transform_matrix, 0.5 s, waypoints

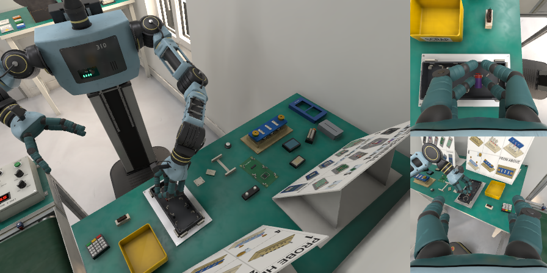R 480 -157 260, 65 56 -51, 60 -79 -11, 112, tips 19 -66 131, 19 66 131, -19 66 131, -19 -66 131. L 612 49 60, 10 -55 -83, -99 -17 0, 4, tips 19 11 128, 19 -9 127, -19 -13 130, -19 12 130. Base. Camera 1044 27 741, -63 26 -73, 44 90 -6
right matrix: 0.467 0.598 0.652 0.480 0.237 -0.795 0.559 -0.157 0.852 -0.106 -0.513 0.260; gripper: 0.112; thumb: 0.019 -0.066 0.131; index: 0.019 0.066 0.131; middle: -0.019 0.066 0.131; ring: -0.019 -0.066 0.131
left matrix: 0.140 -0.986 0.096 0.612 -0.819 -0.169 -0.548 0.049 0.556 -0.002 -0.831 0.060; gripper: 0.004; thumb: 0.019 0.011 0.128; index: 0.019 -0.009 0.127; middle: -0.019 -0.013 0.130; ring: -0.019 0.012 0.130
base: 0.000 0.000 0.000

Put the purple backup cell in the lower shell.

right matrix: 0.466 0.598 0.652 0.480 0.238 -0.795 0.558 -0.157 0.852 -0.105 -0.513 0.260
left matrix: 0.138 -0.985 0.099 0.613 -0.817 -0.170 -0.551 0.049 0.560 -0.005 -0.829 0.048; gripper: 0.000; thumb: 0.019 0.006 0.126; index: 0.019 0.000 0.123; middle: -0.019 0.006 0.121; ring: -0.019 -0.006 0.121
